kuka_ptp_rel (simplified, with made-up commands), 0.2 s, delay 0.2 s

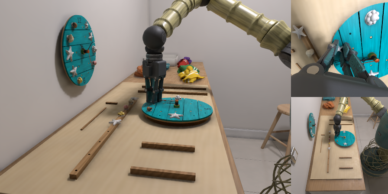R joints 131 37 44 112 -64 -64 12, 686 -168 57, 0 1 -100, -69 73 0, 16. Torso joints 473. Base. Camera 775 708 317, -6 -96 -28, -100 6 -1

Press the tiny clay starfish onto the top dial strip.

PTP_REL {A1 -0.10, A2 -0.02, A3 -0.12, A4 0.07, A5 -0.12, A6 0.19, A7 0.06}
GRIP(9.3)
